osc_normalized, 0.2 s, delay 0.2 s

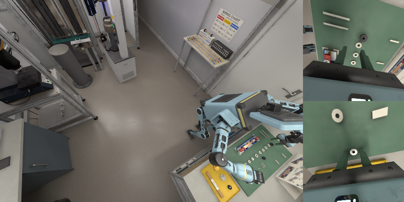R 492 -329 845, 0 -1 -100, 100 0 0, 35. L 455 194 914, -1 -1 -100, 100 0 -1, 40. Base. Camera 24 -1031 1997, -42 26 -87, 46 89 5

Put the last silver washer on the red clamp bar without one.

[0.000, 0.000, 0.000, 0.000, 0.000, 0.000, 0.37, 0.036, 0.036, -0.118, 0.000, 0.000, 0.000, 0.26, 0.000, 0.000, 0.000]
